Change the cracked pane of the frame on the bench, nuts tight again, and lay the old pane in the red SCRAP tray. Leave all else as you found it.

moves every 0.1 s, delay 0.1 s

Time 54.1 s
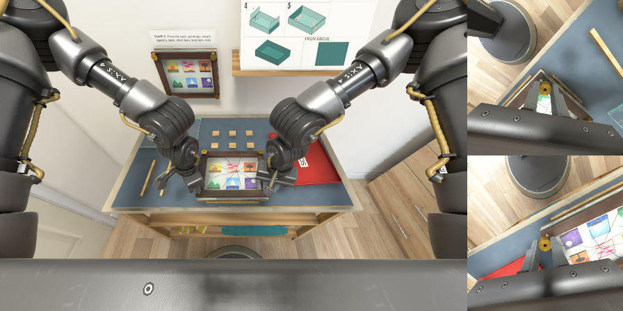C553 R532627311500600500408500540022e576517325 L464627314500600500457500590022e419516324 E500553

R525501505500551500500 L475501531500530500500e463511496
R524507505500552499500e530515499 L477507528500530500500e468518499
R520515504500552499500e526525503 L481515523501531501500e474526502
R512525503500552500500e515531507 L488525515501531501500e485532505
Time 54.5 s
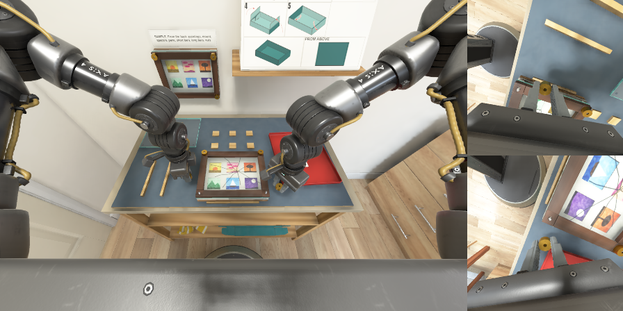C553 R541629312500600499454501589022e587521324 L455629324500600500495500600022e407522323 E500553

R506532502501550500500e507538509 L495532507501531500500
R502532500500545500500e504541508 L498532502500527500500
R500527499500537500500e504535507 L499527500500522500500e500527505
R500521500500522500500 L500521500500513500500e497526504
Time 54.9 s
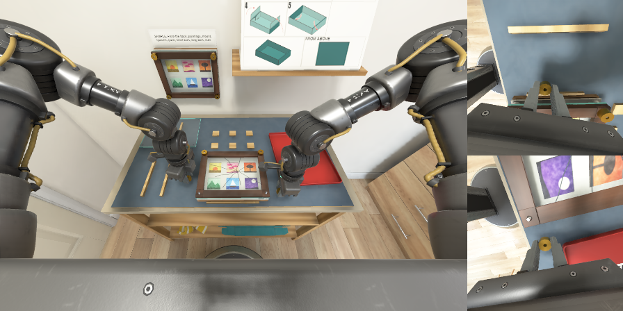C553 R542641313500600499512501599022e590535327 L454640326500600500531500595022e406533325 E500553

R500516500501509500500 L501516499e497523503
R499512500 L500512499e499514502
R500508499500500500518 L500508499500500500518e499510501
L500503500e499505500
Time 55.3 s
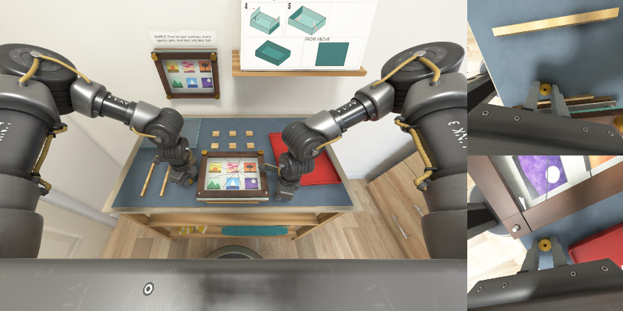C553 R542646313500600500520500598022e589540328 L454646326500600500535500594022e405540326 E500553

Le500502500
hold
hold
hold
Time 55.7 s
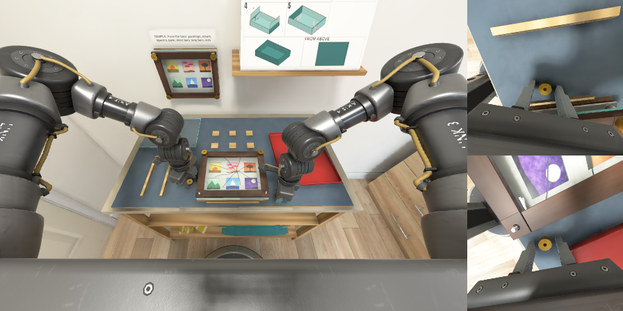C553 R542646313500600500520500598040e589540328 L454646326500600500535500594040e404541326 E500553

hold
R500500500
R500496500 L500496500
R500488500 L500488500
R500483500500505500500 L500484500501504500500
R500484500500513500500 L500484500501512500500
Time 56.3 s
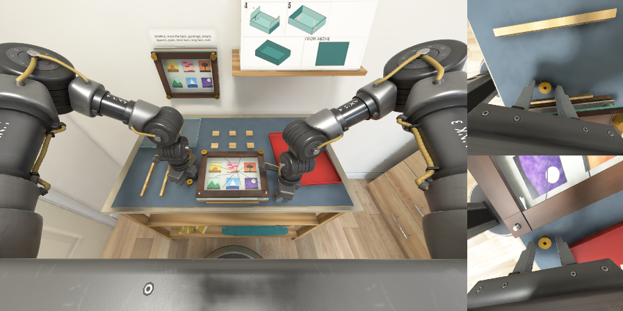C553 R542643313500600500521500598040e590537327 L454643326500600501536500593040e404538326 E500553

R500485499500525500500 L500484499500524500500
R499481500500538500500 L500480500499537500500e499480496
R500476500500549500500 L500475501500547500500e499474494
R500472500500555500500 L500473500500553500500e499473493
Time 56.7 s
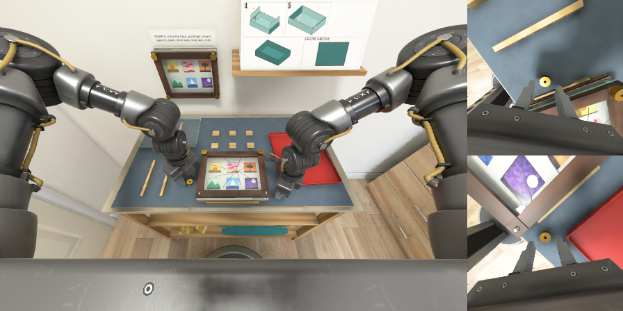C553 R542636313499600500562500579040e591531325 L454636326500600500572500569040e403531324 E500553

R499474502500557500500 L501474501500555500500e499476493
R497478507500557500500 L503478505500555500500e501480495
R496484515500558499500 L505484510500555500500e504485497
R494489521499558500500 L507490514500555500500e508489499
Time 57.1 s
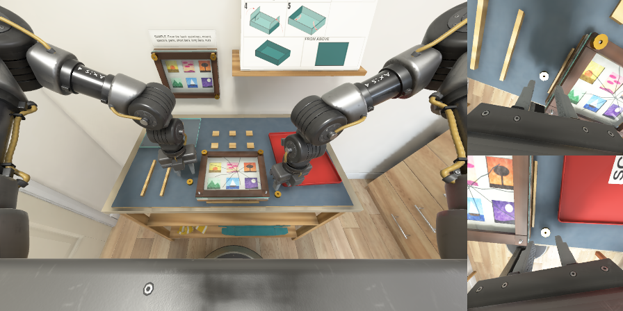C553 R542628314499600501597500525040e591525324 L454628327500600501599499513040e403525323 E500553

R492493526500558500500 L508494518500556500500e511491500
R491496528500557500500 L509496519500556500500
R490497530500557500500e491501503 L510497520500556500500
R489499532500558500500e491503504 L509498521500556500500
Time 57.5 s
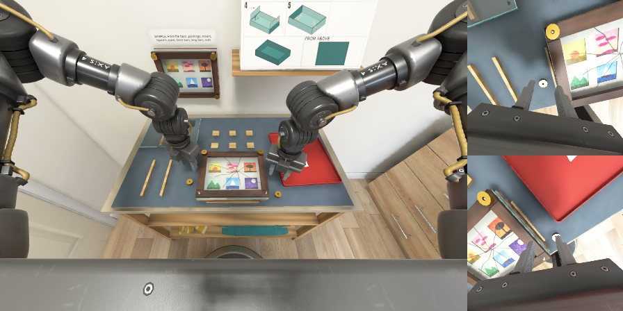C553 R538625326500600500582500443040e589522324 L458625335501600500577499436040e408520323 E500553

R489499533500557500500e489506505 L510499523500555500500
R489500533500558500500e489508505 L510500523500556500500e514504505
R490499533500558500500e489509505 L511499523500556500500e513505505
R489501532500558500500e488511506 L510500522500556500500e515503504
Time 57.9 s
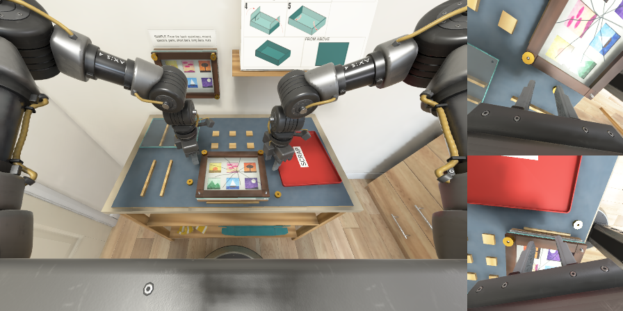C553 R534625337500600500529500404040e586524325 L461625342500600499524499403040e413520324 E500553

R489500532500557500500e488512506 L510500522500555500500e515503504
R490501532501557500500e487513506 L510501521501555500500e514503504
R491502530501557500500e487514506 L510502520500556500500
R491503527500557500500e487515506 L508504519500555500500
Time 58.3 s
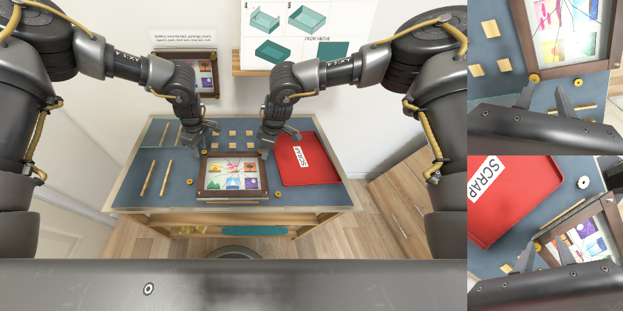C553 R530625350500600500447500415040e581529328 L466625352500600499445499416040e420521326 E500553

R493508520500552500500e489518506 L507508514500550500500
R496516511500543500500e494521505 L504516507500541499500
R499522504501529500500e498521504 L501521502500528500500
R500522501 L499521501500514500500
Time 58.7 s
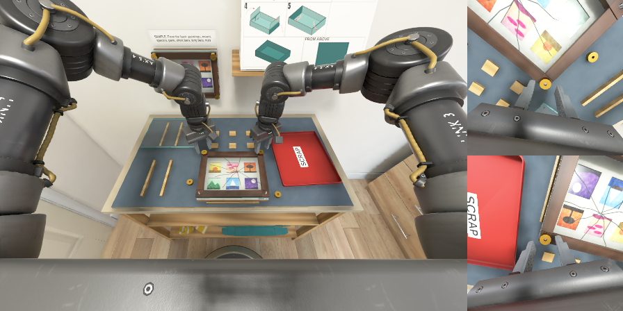C553 R528629356500600499411500455040e578535329 L467629355500600499411499455040e425522327 E500553

R500515500500504500460 L500515500501505500460
R500508499500500500500
hold
hold
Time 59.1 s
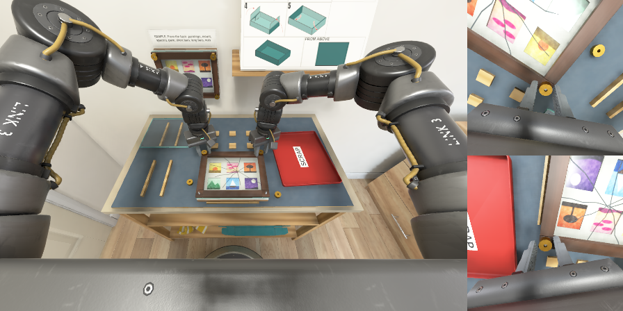C553 R528635356500600500408500462023e577540330 L467635355499600500407499462023e427526328 E500553

hold
hold
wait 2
R500499500500477500500 L501499500500476500500
R500499500500454500500 L501499500500453500500
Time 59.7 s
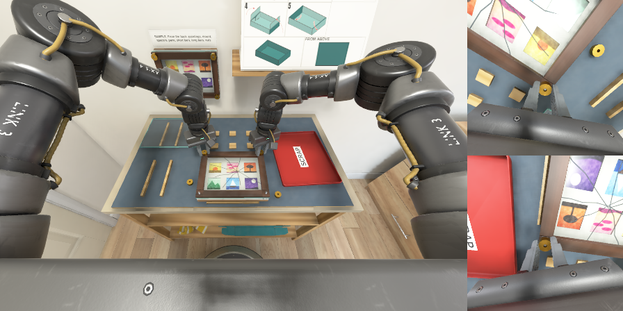C553 R528635356500600500410500456022e577540330 L467634355499600500410499456022e427526328 E500553

R500499500500439500500e492486499 L501499500500437500500
R500499500500438500500 L501499500500436499500
R500499500500438500500 L501499500500435499500
R500499500500438500500e492485498 L501499500500435500500
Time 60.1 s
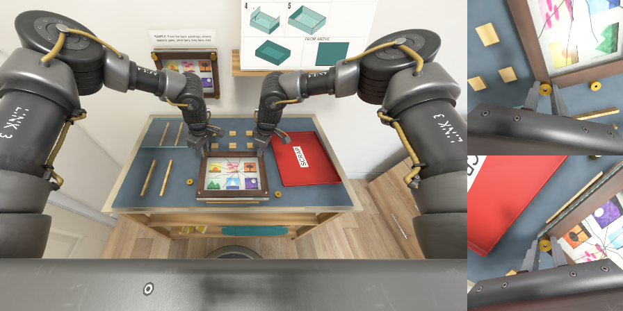C553 R528635356500600500460500408022e576536330 L467634355500600500461499408022e424530329 E500553

R500499500500438500500 L501499500500435500500
R500499500500438500500 L501499500500436500500
R500499500500438500500e498495499 L501499500500436500500
R500499500500438500500e502501500 L501499500501436500500
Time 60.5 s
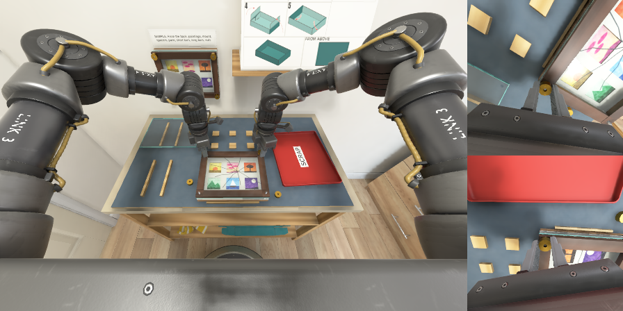C553 R528634356500600500540500408022e573531329 L467634355500600499543499410022e420536329 E500553

R500499500500438500500 L501499500501436500500
R500499500500438500500e501500500 L501499500501436500500e494511500
R500499500500438500500 L501499500501436500500e497504500
R500499500500438500500e502501500 L501499500500435500500e499500500
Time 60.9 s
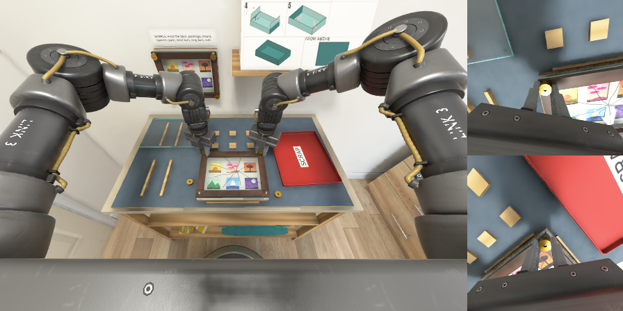C553 R528634356500600500597500475022e573530329 L467634355500600500598500482022e418541330 E500553

R500499500500438500500 L501499500500436500500
R500499500500438500500e503502500 L501499500500436500500e500499500
R500499500500438500500e501500500 L500499500500437500500e500498500
R500499500500438500500e502503500 L500499500500436500500e502496501
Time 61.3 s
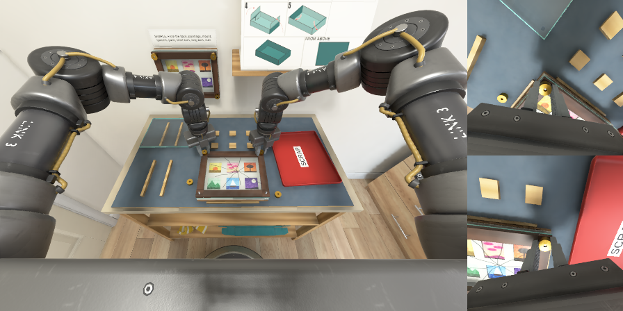C553 R528634356500600500584500554022e573531329 L467634355500600500579500561022e417541330 E500553

R500499500500438500500 L500499500500436500500
R500499500500438500500e501500500 L500499500500436500500e502498500
R500499500500438500500 L500499500500436500500
R500499500500438500500e501501500 L500499500500437500500e503494500
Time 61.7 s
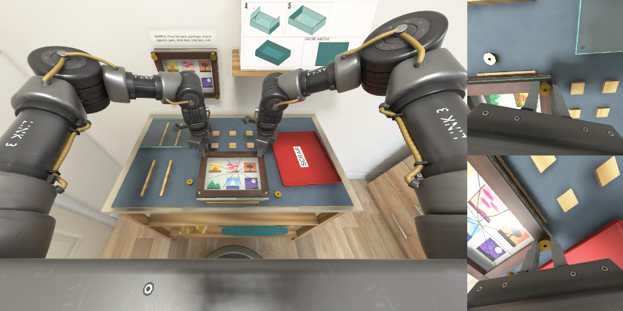C553 R528635356500600500519500598022e573531329 L467634355500600500507500600022e417541330 E500553

R500499500500438500500 L500499500500436500500
R500499500500438500500e501501500 L500499500500437501500e503496500
R500499500500438500500 L500499500500437500500e501499500
R500499500500441500500 L500499500500440500500
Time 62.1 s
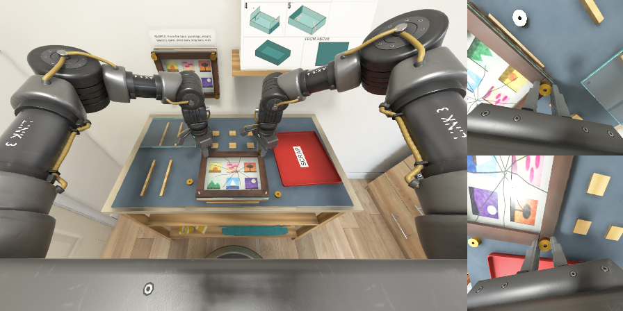C553 R528634356500600500441500581022e572530329 L467634355500600500431500572022e418541330 E500553

R500499500500461500500 L500499500500459500500
hold
R500499500500496500500
hold
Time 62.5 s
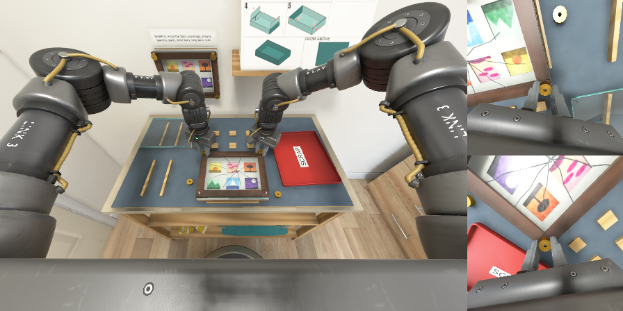C553 R528634356500600500417500556022e571528329 L467634355500600500410500543022e417542330 E500553

hold
hold
R500499500500501500510 L500499500500500500510
hold
hold
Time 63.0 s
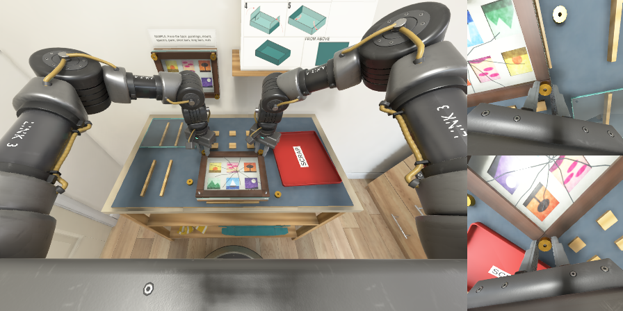C553 R528634356500600500417500556032e571528328 L467634355500600500410500543023e417542330 E500553

hold
L500500499
hold
R500500500500512500500 L500500499500512500500
R500500500500534500500 L500500500500535500500
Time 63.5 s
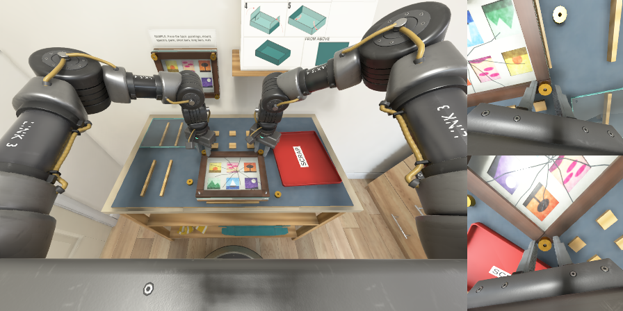C553 R528634356500600500419500559032e571528329 L467634355500600500412500547032e417542330 E500553

R500500500500553500500 L500500500500554500500e504486499
R500500500500562500500 L500500500500562500500
R500500500500564500500 L500499500500563500500
R500500500500564500500 L500499500500564500500
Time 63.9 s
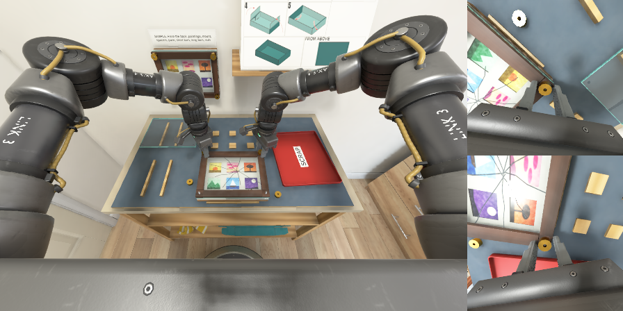C553 R528634356500600500471500596032e573532329 L467634355500600500458500591032e418538329 E500553

R500500500500564500500 L500499500500564500500e508486499
R500500499500564500500 L500500500500564500500
R500500500500563500500 L500500500500563500500
R500500499500563500500 L500500499500564500500
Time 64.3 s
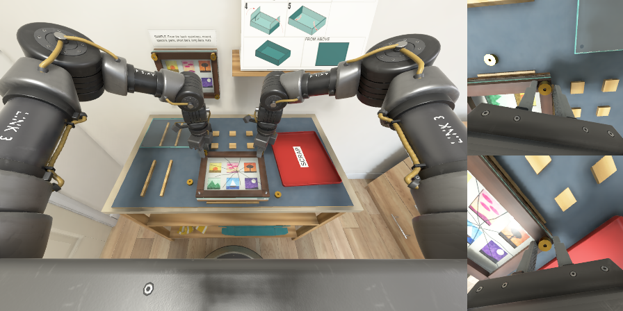C553 R528634356500600500561500580032e577539330 L467634356500600500548500587032e421533329 E500553

R500500500500563500500e502511501 L500499500500564500500
R500500500500564500500e500502500 L500500500501564500500e503494499
R500500500500564500500 L500500500501563500500e498502500
R500500500500563500500e498500500 L500500499500563500500
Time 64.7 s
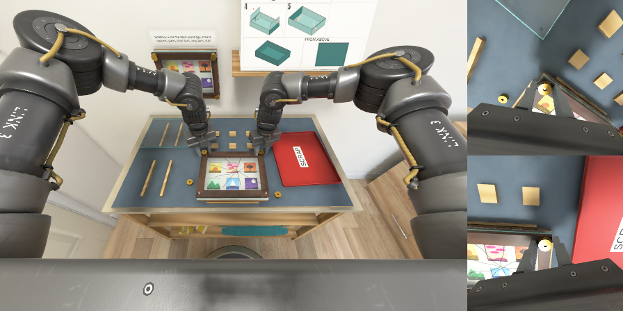C553 R528634356500600500600500508032e578541330 L467634355500600500598500522032e422530329 E500553

R500499500500563500500e499500500 L500499500500563500500e499500500
R500499500500563500500e498496500 L500499500500563500500e499500500
R501500499500564500500e499500500 L500500500500564500500e496502500
R500500500500564500500e498498500 L500500500500563500500e500500500
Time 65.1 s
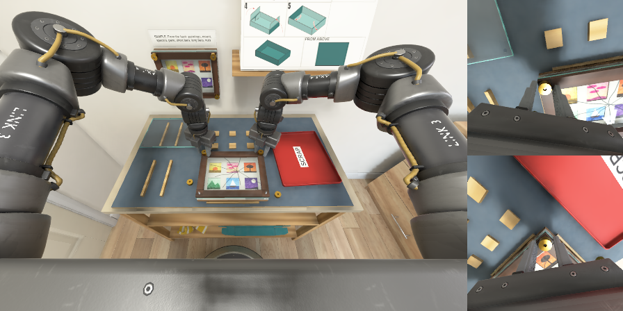C553 R528634356500600500573500432032e578541330 L467634355500600500582500443032e422530329 E500553

R500500500500564500500e499500500 L500500500500564500500e501500500
R500499500500564500500e499500500 L500499500500563500500e501499500
R500500499500564500500e500501500 L500500500500564500500e501500500
R500500500500564500500e499500500 L500500500500564500500e499501500
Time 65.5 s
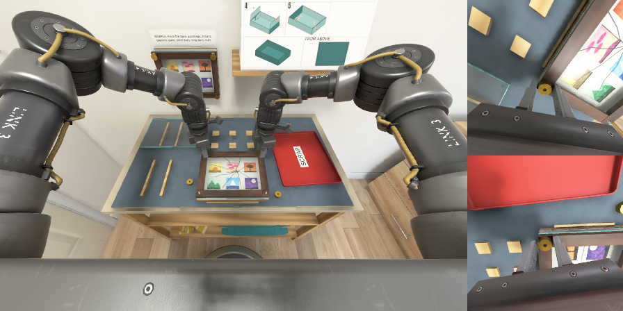C553 R528634356500600500509500400032e578541330 L467634355500600500523500403032e423530329 E500553

R500500500500564500500e499499500 L500500500500564500500
R500499500500563500500 L500499500500564500500e504494499
R500499500500564500500e500499500 L500499500500564500500
R500500500500564501500 L500500499500564500500
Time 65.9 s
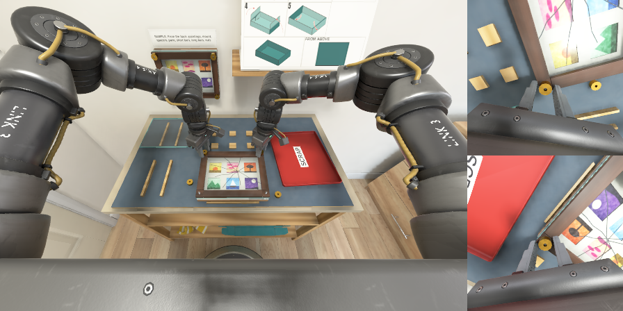C553 R528634356501600500432500427032e578541330 L467634356500600500443500418032e424529328 E500553

R500500500500551500500e502501500 L500500500500551500500
R500501499500528500500 L500500500500529500500
hold
R500500500500501500500
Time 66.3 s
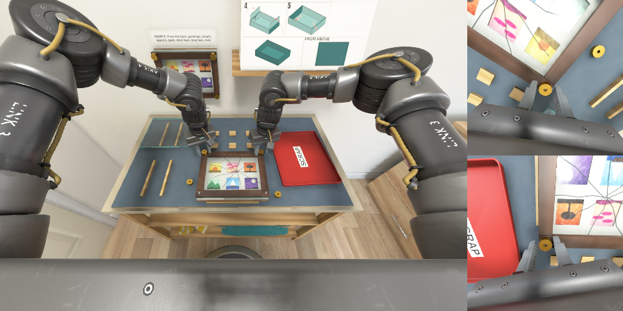C553 R528634356500600500403500475032e578542330 L467634356500600500408500462032e426526328 E500553

R500500500500500500468 L499500499500499500468
hold
hold
L500500500
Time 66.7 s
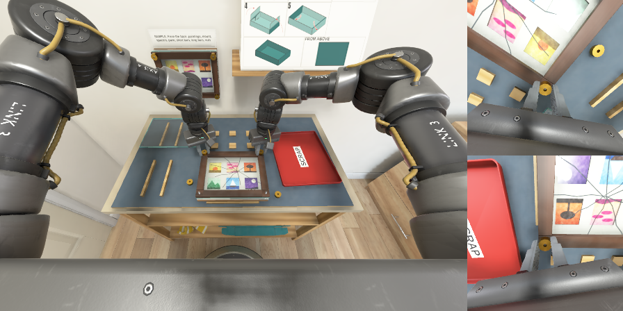C553 R528634356500600500403500475022e578542330 L467634355500600500408500462023e426526328 E500553

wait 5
L500501500
hold
hold
R500499500500477500500 L500501500500477501500
R500499500500453500500 L500501500500454501500
R500499500500438500500 L500501500500438500500
R500499500500437500500e494486499 L500501500500436500500
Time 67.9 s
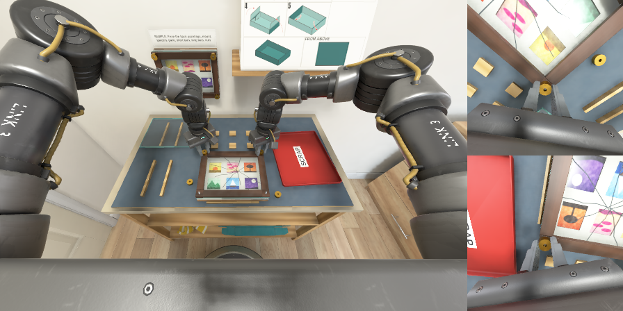C553 R528634356500600500419500441022e577540330 L467634356500600500427500431022e424529328 E500553

R500499500500437500500 L500501500500436500500
R500499500500436500500e493482498 L500501500500435500500
R501499500500436500500 L500501500500435500500
R501499500500436500500 L501501500500435499500
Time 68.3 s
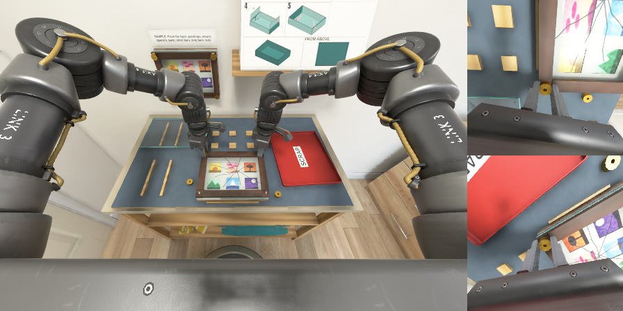C553 R528634356500600500489500401022e575534330 L467634356500600500502500400022e421534329 E500553

R501499500500436500500 L501501500500435499500e493513501
R501499500500436500500 L500501500500436500500
R500499500500437500500e496494499 L500501500500436500500
R500499500500437500500e500500500 L500501500500436500500
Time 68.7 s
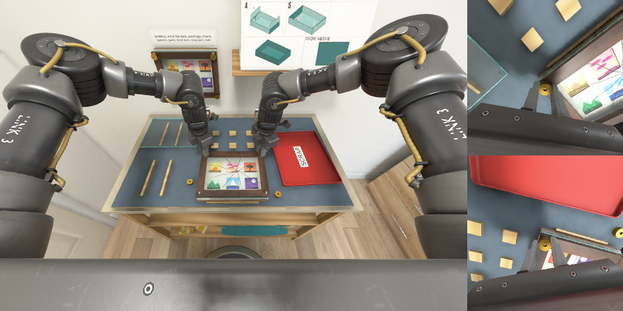C553 R528634356500600500567500426022e573530329 L467634356500600500576500435022e418539330 E500553

R500499500500437500500 L500501500500436500500e495507500
R500499500500436500500e501500500 L500501500500436500500e499503500
R500499500500436500500 L500501500500435500500e500498500
R500499500500436500500e502502501 L500501500500435500500e500500500
